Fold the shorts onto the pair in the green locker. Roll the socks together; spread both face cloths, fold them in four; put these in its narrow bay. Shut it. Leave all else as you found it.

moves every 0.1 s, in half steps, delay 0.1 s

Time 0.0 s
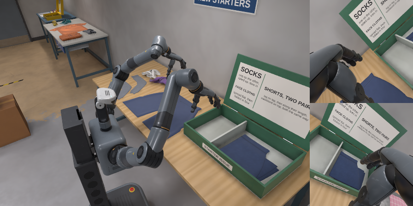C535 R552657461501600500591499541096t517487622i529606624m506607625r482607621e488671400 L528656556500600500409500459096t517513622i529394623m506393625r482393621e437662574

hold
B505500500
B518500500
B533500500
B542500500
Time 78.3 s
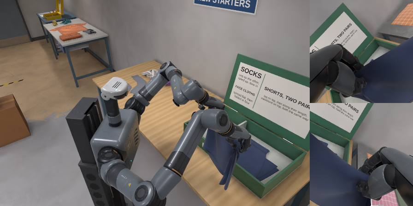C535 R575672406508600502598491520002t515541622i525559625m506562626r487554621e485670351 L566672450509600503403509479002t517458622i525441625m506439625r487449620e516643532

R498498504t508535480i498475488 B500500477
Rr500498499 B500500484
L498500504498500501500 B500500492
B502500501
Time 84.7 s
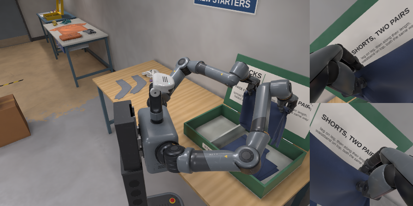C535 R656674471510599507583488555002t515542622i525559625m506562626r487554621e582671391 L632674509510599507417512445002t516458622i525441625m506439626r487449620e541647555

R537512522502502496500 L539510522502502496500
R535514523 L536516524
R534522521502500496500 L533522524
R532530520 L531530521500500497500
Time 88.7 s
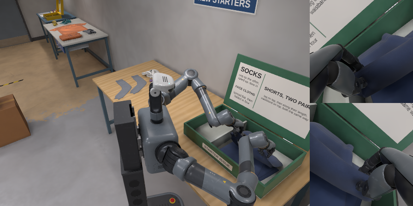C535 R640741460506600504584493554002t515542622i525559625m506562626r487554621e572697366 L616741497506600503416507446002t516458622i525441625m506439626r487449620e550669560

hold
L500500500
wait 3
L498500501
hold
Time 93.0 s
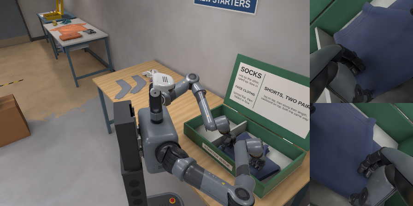C535 R623756449480597487581524553046t517515623i526577625m506577624r485577621e569697362 L599756487480597487418476448046t517485623i526423624m506423625r485424621e552676561

Rm500499500 Lt500499500
hold
hold
R501480502502502499500m500501500 L500480500m500499500
R504458502503502497500t500499500i500501500m500502500r500501500 L500458500502500499500t500501500i500499500m500498500r500498500
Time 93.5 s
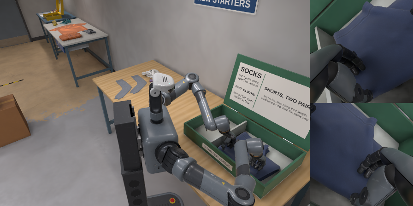C535 R623756449480597487581524553044t517516623i526577624m506577624r485577621e569696362 L598755487480597487418476448045t517484624i526423624m506423625r485423621e551676561

R504436502505500496500 L503438500502498496500e488464502
R503424503505500496500t500498500i500502500m500502500r500502500 L503426503503500495500t500502500i500498500r500498500
R501416502503506495500 L505416506505504493500
R498416501504510492500i500502500r500502500 L505416512505508493500t500502500i500498500m500499500r500499500
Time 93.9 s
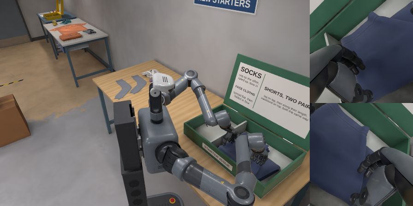C535 R624742449483598490583520552047t516515623i526578624m506579624r485579621e568691361 L599742487483598489417480447047t517485624i526422624m506421625r485421621e548668562

R497418503504510492500e493466495 L506418516505510493500
R495420504504510492500t500498500i500502500m500501500e493466495 L504420520505512493500t500502500m500498500r500498500
R494422502504510492500r500501500e494466500 L504424526505512493500i500499500
R493424504505512493500m500501500 L507426533505512490500
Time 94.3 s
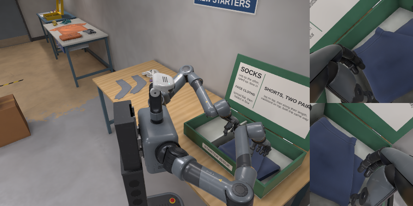C535 R623724450489599494588513546050t516514623i527580624m506580624r484580621e567684360 L601724491488599493413486453051t517487624i527420624m506420625r484420621e542662565

R492430506505514493500 L511430541505514490500
R492436506502516493500 L514436551504514492500e454484529
R490444506502516493500 L518444558503514495500e451488531
R488450508502514496500 L520452564502514496500e452496530
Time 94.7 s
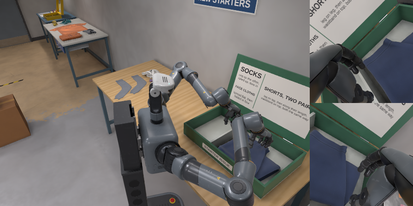C535 R621710451494600498593507537051t516513623i527581624m506580624r484581621e566679361 L604710501494600497408493462052t517487624i527420624m506419625r484419621e532658571

R490458506502512496500 L523460567502514496500
R490464506502512496500 L525464570502514496500
R490470506500512497500 L525470573502512496500
R490476506500512497500 L524476574502510496500
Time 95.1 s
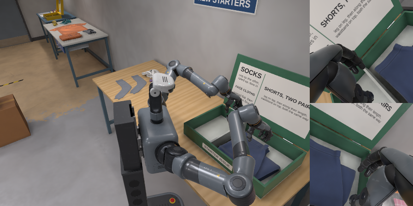C535 R619701453497600500596503528051t516513623i527581624m506580624r484581621e567676362 L609701515496600499404496472052t517487624i527420624m506419625r484419621e523660577

R487482506500510494500 L525482576500510497500
R487486506500510497500 L525486573500510497500
R491490505500508497500 L521490558502508496500
R495496504 L512496539500506497500
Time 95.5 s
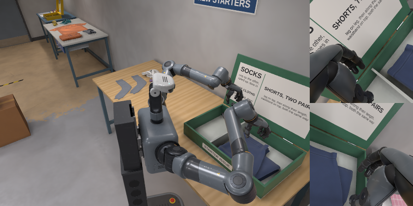C535 R616697454499600500598501520051t516513623i527581624m506580624r484581621e568674364 L614697531499600500402499479052t517487624i527420624m506419625r484419621e517662581

R497500500500504500500 L508498522
R497500500 L506498513
L504500507502500499500
hold
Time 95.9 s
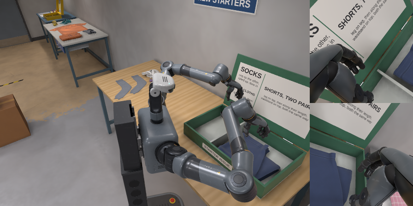C535 R616697454500600500598500518051t516513623i527581624m506580624r484581621e568674364 L616697536500600500402499481052t517487624i527420624m506419625r484419621e516663581

hold
hold
B497500500
B487500500
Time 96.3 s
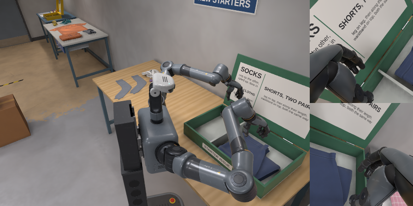C535 R616697454500600500598500518051t516513623i527581624m506580624r484581621e568674364 L616697536500600500402500482052t517487624i527420624m506419625r484419621e516663581

B473500501
B460500506
R486492496 B450499512
B443498511
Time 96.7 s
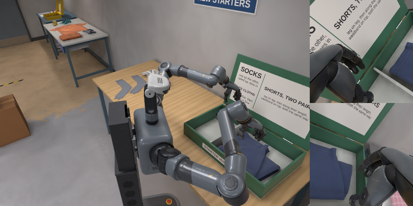C535 R604698449499600500599501516051t516513623i527581624m506581624r484581621e551674360 L606698531499600500401500483052t517487624i527420624m506419625r484419621e502663578

B439498510
B438498507
B442498505
B448498504
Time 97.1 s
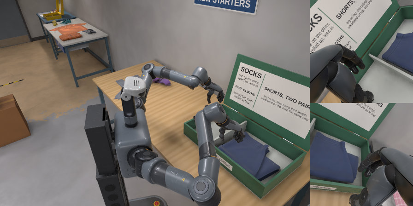C535 R578697447500600500598500517051t516513623i527581624m506581624r484581621e527674357 L578697529500600500402500482052t517487624i527420624m506419625r484419621e475663574

B458498503
B470498502
B485498500
B496498499
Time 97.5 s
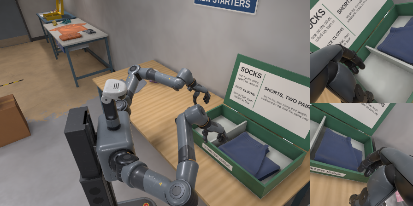C535 R561697446500600500598500519051t516513623i527581624m506581624r484581621e515674355 L560697527500600500402500481052t517487624i527420624m506419625r484419621e460663572

B501498502
B501498509
B500498517
B500498525
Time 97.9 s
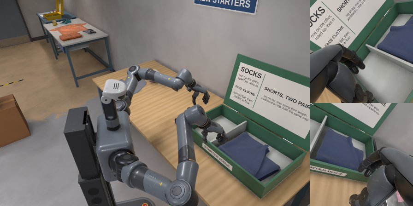C535 R562697448499600500598500520051t516513623i527581624m506581624r484581621e517674357 L561698529500600500402500479052t517487624i527420624m506419625r484419621e458663573

R495498504 L495498504 B500498530
B500498535
B500498540
B500498546
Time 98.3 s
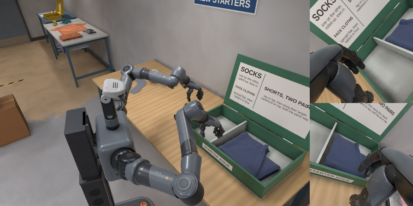C535 R561697460500600500596500529051t516513623i527581624m506581624r484581621e526674367 L552697542500600500405500470052t517487624i527420624m506419625r484419621e445663575

R498498501 B500498551
B500498555
L498500501 B500498559
L498500501 B500498564
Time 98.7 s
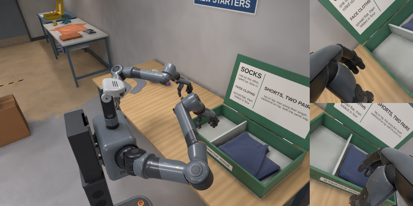C535 R558697481500600500590500544051t516513623i527581624m506581624r484581621e538674384 L536697560500600500410500456052t517487624i527420624m506419625r484419621e424663576

B501498568
B501498571
R498500501 B501498575
R498500501 B500498579
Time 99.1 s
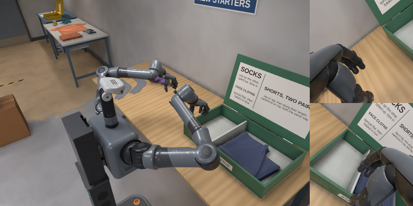C535 R549697507500600500579500561051t516513623i527581624m506581624r484581621e549674408 L512697579500600500421500439052t517487624i527420624m506419625r484419621e398663572

B501498581
B501498582
B501498585
B501498587
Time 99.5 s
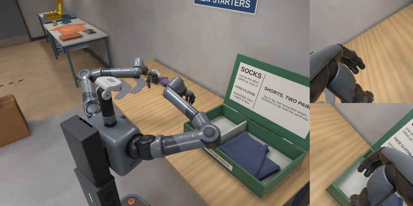C535 R532697534500600500563500578051t516513623i527581624m506581624r484581621e556674439 L478697595500600500438500421052t517487624i527420624m506419625r484419621e369663561

B501498588
L497500500 B501498588
B500498588
B500498588
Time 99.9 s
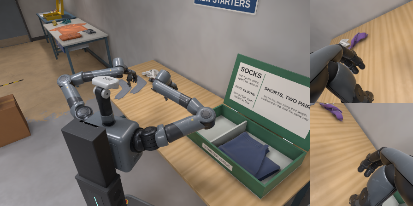C535 R507697558500600500540500591051t516513623i527581624m506581624r484581621e554674472 L439697603500600500460500408052t517487624i527420624m506419625r484419621e342663542

L500498497 B501497588
B501497586
B501497585
B501497583
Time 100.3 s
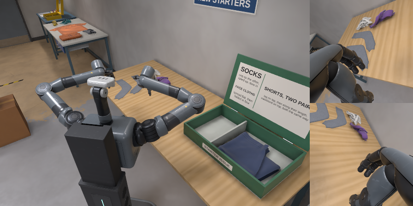C535 R476697574500600500515500599051t516513623i527581624m506581624r484581621e544674503 L399697601500600500485500401052t517487624i527420624m506419625r484419621e321663517

B501497580
B501497579
B501497575
B501497571
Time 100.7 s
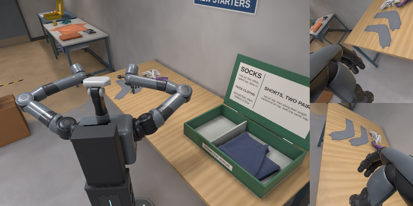C535 R445697582500600500492500600051t516513623i527581624m506581624r484581621e529674529 L364697589500600500509500400052t517487624i527420624m506419625r484419621e308663490

B502497567
B502497562
B502497560
L501500502 B503497556
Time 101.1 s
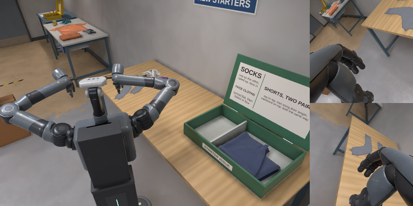C535 R419697582500600500472500596051t516513623i527581624m506581624r484581621e512674546 L338697573500600500529500404052t517487624i527420624m506419625r484419621e303663466

R502498499 B503497551
L501500502 B502496546
B502496541
R502500499 B502496535
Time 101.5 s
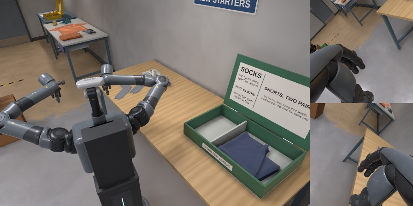C535 R400697579500600500458500591051t516513623i527581624m506581624r484581621e498674557 L321697559500600500542500409052t517487624i527420624m506419625r484419621e302663449

L503500500 B502496530
B501496524
R501500502 L501500502 B501496518
R503500500 L501498502 B501496512
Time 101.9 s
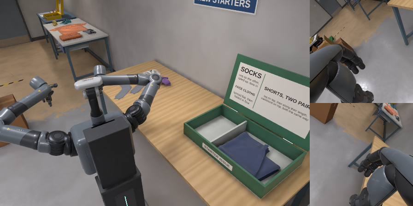C535 R389697577500600500451500587051t516513623i527581624m506581624r484581621e489674562 L312697550500600500550500413052t517487624i527420624m506419625r484419621e302663439

hold
B503496501
B507496500
R501500502 B513496501
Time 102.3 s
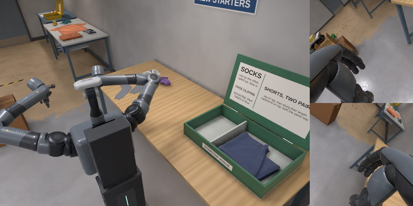C535 R388697576500600500450500587051t516513623i527581624m506581624r484581621e489674563 L311697549500600500551500414052t517487624i527420624m506419625r484419621e302663440

L500502503 B519496504
B525497508
B531497513
B536498515
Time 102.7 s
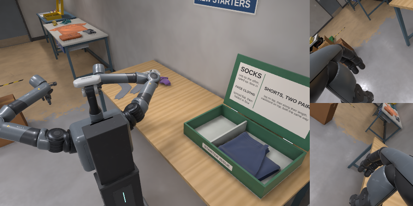C535 R387697585500600500452500588051t516513623i527581624m506581624r484581621e486674570 L309697560500600500549500413052t517487624i527420624m506419625r484419621e296663452

B542498516
B547499515
B552499514
B556500513
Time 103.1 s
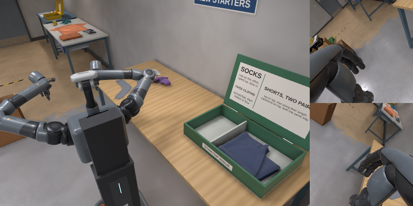C535 R377697601500600500452500588051t516513623i527581624m506581624r484581621e476674588 L299697575500600500549500413052t517487624i527420624m506419625r484419621e287663468

B560500512
B564501511
B567501510
B569502509
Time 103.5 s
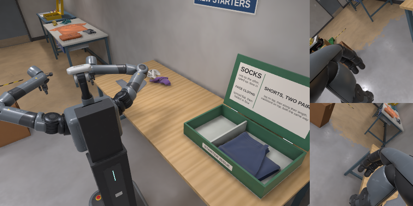C535 R363697624500600500451500587051t516513623i527581624m506581624r484581621e462674612 L286697597500600500550500413052t517487624i527420624m506419625r484419621e274663491

B571502507
L500500500 B573502506
B574502503
B575502503
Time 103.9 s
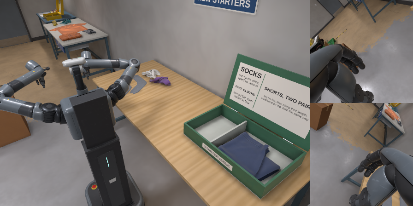C535 R347697650500600500450500587051t516513623i527581624m506581624r484581621e445674639 L270697623500600500550500414052t517487624i527420624m506419625r484419621e258663517

B575502501
B574502500
B573502498
B571502497
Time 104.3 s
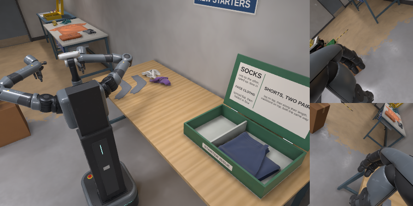C535 R329697678500600500450500586051t516513623i527581624m506581624r484581621e428674667 L253697650500600500551500414052t517487624i527420624m506419625r484419621e242663543

B569501496
B566501496
B563501496
B560501497
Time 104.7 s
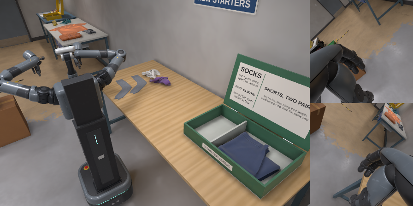C535 R315697703500600500450500586051t516513623i527581624m506581624r484581621e414674692 L238697675500600500551500414052t517487624i527420624m506419625r484419621e228663568

B556501497
B551501497
B546501497
B540501497
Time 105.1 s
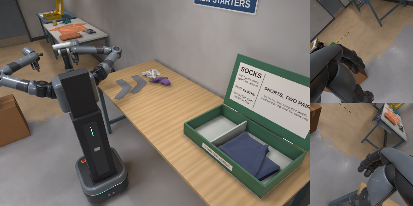C535 R303697723500600499450500587051t516513623i527581624m506581624r484581621e403674711 L226697696500600500551500414052t517487624i527420624m506419625r484419621e217663587

B535501497
B530501497
B524500496
B518500496
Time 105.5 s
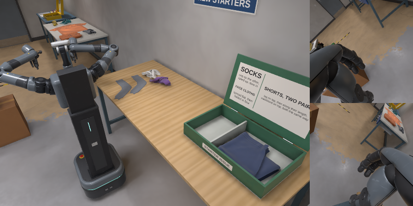C535 R295697736500600499450500586051t516513623i527581624m506581624r484581621e396674722 L219697708500600500551500414052t517487624i527420624m506419625r484419621e210663599

B512500497
hold
B501500497
B499500493
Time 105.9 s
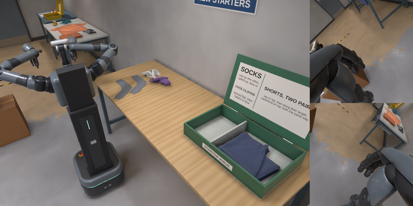C535 R295697740500600499451500587051t516513623i527581624m506581624r484581621e396674724 L218697713500600500550500413052t517487624i527420624m506419625r484419621e208663603

B500500486
B500500477
B500500469
R503500503 L503500503 B500500461
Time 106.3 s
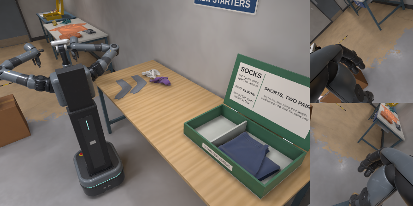C535 R301697741500600500455500589051t516513623i527581624m506581624r484581621e403674720 L223697718500600500546500411052t517487624i527420624m506419625r484419621e208663611

B500500455
B500500448
L503500500 B500500443
R503500500 B500500438
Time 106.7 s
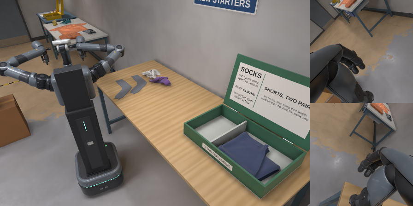C535 R320697744500600500468500595051t516513623i527581624m506581624r484581621e418674709 L239697733500600500533500405052t517487624i527420624m506419625r484419621e209663630

B500500433
B500500427
B500500423
R502500499 B501500420
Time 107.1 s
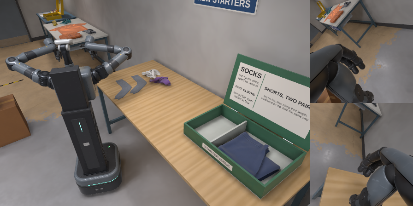C535 R348697744500600500488500599051t516513623i527581624m506581624r484581621e437674688 L266697749500600500513500401052t517487624i527420624m506419625r484419621e216663655

B501501418
L501500502 B500501416
L502498499500502500500 B500501414
L500498497 B500501413
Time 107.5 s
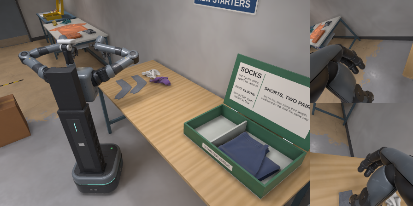C535 R379697737500600500512500599051t516513623i527581624m506581624r484581621e453674661 L302697762500600500488500401052t517487624i527420624m506419625r484419621e230663683

L500498500500500500500 B501501414
L500500500 B501501415
B500501416
B500501417
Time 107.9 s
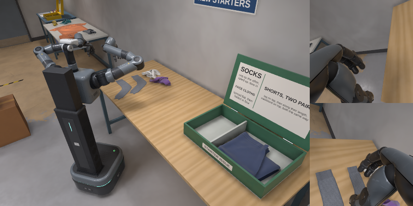C535 R409697722500600500537500593051t516513623i527581624m506581624r484581621e461674629 L340697765500600500463500407052t517487624i527420624m506419625r484419621e251663707

B501501421
B501501425
B500501428
B500501433
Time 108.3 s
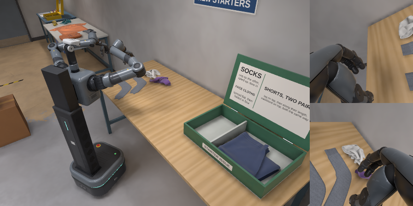C535 R433697701499600500557500582051t516513623i527581624m506581624r484581621e462674600 L376697759500600500443500418052t517487624i527420624m506419625r484419621e275663723

B501501439
B501501445
R498500501 L497500503 B501501450
B501501457
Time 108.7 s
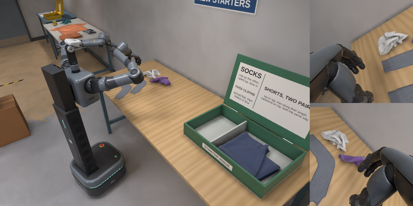C535 R447697682500600500571500570051t516513623i527581624m506581624r484581621e458674579 L401697749500600500429500429052t517487624i527420624m506419625r484419621e295663731

R498500501 B501501464
B500501471
R498500501 B500501478
L497500500 B501501486
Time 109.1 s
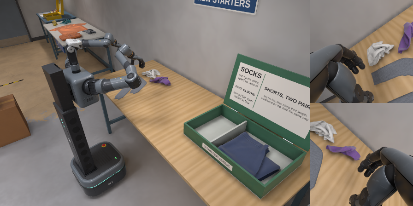C535 R454697670500600500578500563051t516513623i527581624m506581624r484581621e454674567 L415697742500600500422500437052t517487624i527420624m506419625r484419621e306663734

R497498503 L496500501 B501501493
hold
hold
hold
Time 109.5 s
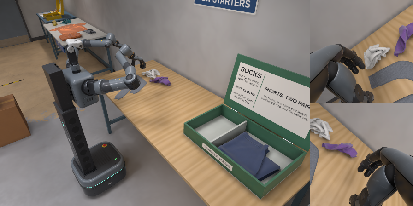C535 R455697668500600500579500561051t516513623i527581624m506581624r484581621e454674566 L417697741500600500421500439052t517487624i527420624m506419625r484419621e307663735

R500500503500492500500 L501500504 B500500500
R499500508500484500500 L503502510
R498504513500474500500 L504506517500502500500
R497506515500468500500 L505510522
